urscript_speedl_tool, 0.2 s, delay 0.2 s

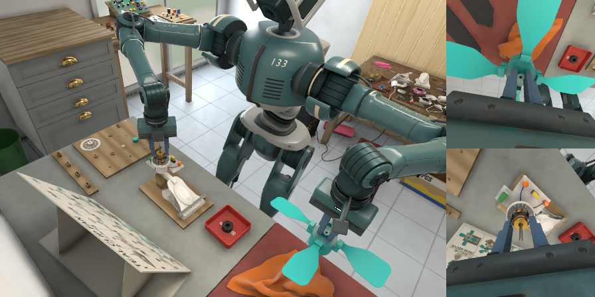R -157 643 689, 1 100 0, 98 -1 19, 31. L 264 539 348, 0 100 1, -74 -1 67, 13. Base. Camera 1615, 5 67 74, 100 -7 0

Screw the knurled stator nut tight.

speedl(in_tool([-0.001, -0.002, -0.001, -0.03, 0.00, -2.09]), a=5) # right
rq_move(182) # right
speedl(in_tool([0.000, 0.000, 0.000, 0.00, 0.00, 0.00]), a=5) # left
rq_move(255) # left
set_base([0.000, 0.000, 0.00])
